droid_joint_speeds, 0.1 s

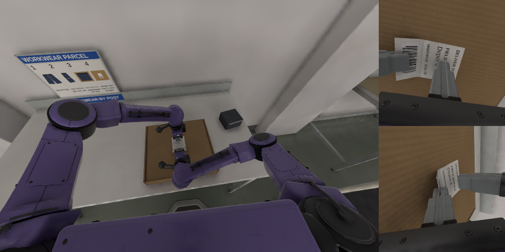R joints 60 19 71 114 -37 112 -21, 423 18 94, 81 5 -59, 58 4 81, 0. L joints 99 10 55 83 -53 -70 -2, 492 22 103, -5 0 -100, 100 7 -5, 0. Torso joints 836. Base. Head -6 54. Camera 123 -7 742, 58 -6 -81, -10 -100 0

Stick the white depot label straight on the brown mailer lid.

[0.00, 0.00, 0.00, 0.00, 0.00, 0.00, 0.00, 1.00, -0.04, -0.02, -0.02, -0.03, -0.03, 0.04, -0.02, 1.00, 0.000, 0.000, 0.000, 0.00, 0.00, 0.00]
